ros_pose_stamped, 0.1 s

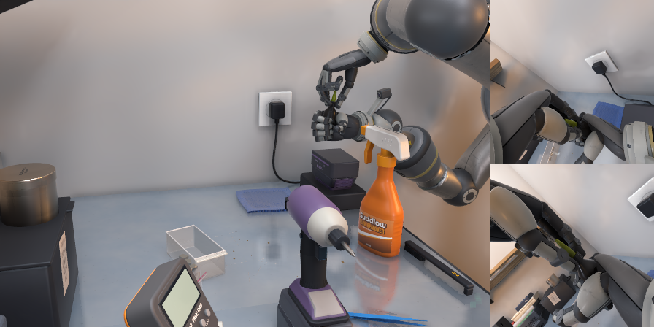R 581 273 204, -9 100 3, 99 9 9, 15, tips 13 4 104, 17 32 58, 5 30 57, -7 27 54, -18 27 52. L 577 213 242, 12 6 -99, -97 -19 -13, 6, tips 11 -30 106, 18 -51 107, 4 -46 104, -8 -34 53, -18 -33 48. Camera 229 1131 413, 50 -81 -30, -85 -52 0
right_pose: {position: {x: 0.5807, y: 0.2726, z: 0.2040}, orientation: {x: -0.447, y: -0.533, z: -0.507, w: 0.509}}
right_gripper: {position: 0.0145}
right_thumb: {thumb_x: 0.0130, thumb_y: 0.0038, thumb_z: 0.1042}
right_index: {index_x: 0.0169, index_y: 0.0317, index_z: 0.0576}
right_middle: {middle_x: 0.0049, middle_y: 0.0300, middle_z: 0.0568}
right_ring: {ring_x: -0.0072, ring_y: 0.0274, ring_z: 0.0535}
right_little: {little_x: -0.0180, little_y: 0.0265, little_z: 0.0517}
left_pose: {position: {x: 0.5773, y: 0.2135, z: 0.2423}, orientation: {x: -0.772, y: 0.632, z: -0.027, w: 0.063}}
left_gripper: {position: 0.0061}
left_thumb: {thumb_x: 0.0106, thumb_y: -0.0302, thumb_z: 0.1056}
left_index: {index_x: 0.0176, index_y: -0.0514, index_z: 0.1068}
left_middle: {middle_x: 0.0041, middle_y: -0.0465, middle_z: 0.1040}
left_ring: {ring_x: -0.0079, ring_y: -0.0337, ring_z: 0.0535}
left_little: {little_x: -0.0177, little_y: -0.0329, little_z: 0.0483}

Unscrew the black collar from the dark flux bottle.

right_pose: {position: {x: 0.5812, y: 0.2729, z: 0.2034}, orientation: {x: -0.448, y: -0.532, z: -0.507, w: 0.509}}
right_gripper: {position: 0.0168}
right_thumb: {thumb_x: 0.0129, thumb_y: 0.0036, thumb_z: 0.1042}
right_index: {index_x: 0.0170, index_y: 0.0339, index_z: 0.0540}
right_middle: {middle_x: 0.0049, middle_y: 0.0323, middle_z: 0.0515}
right_ring: {ring_x: -0.0073, ring_y: 0.0300, ring_z: 0.0496}
right_little: {little_x: -0.0170, little_y: 0.0277, little_z: 0.0503}
left_pose: {position: {x: 0.5767, y: 0.2134, z: 0.2421}, orientation: {x: -0.784, y: 0.617, z: -0.027, w: 0.062}}
left_gripper: {position: 0.0000}
left_thumb: {thumb_x: 0.0121, thumb_y: -0.0550, thumb_z: 0.0965}
left_index: {index_x: 0.0173, index_y: -0.0424, index_z: 0.1042}
left_middle: {middle_x: 0.0046, middle_y: -0.0404, middle_z: 0.1008}
left_ring: {ring_x: -0.0080, ring_y: -0.0338, ring_z: 0.0536}
left_little: {little_x: -0.0176, little_y: -0.0329, little_z: 0.0482}
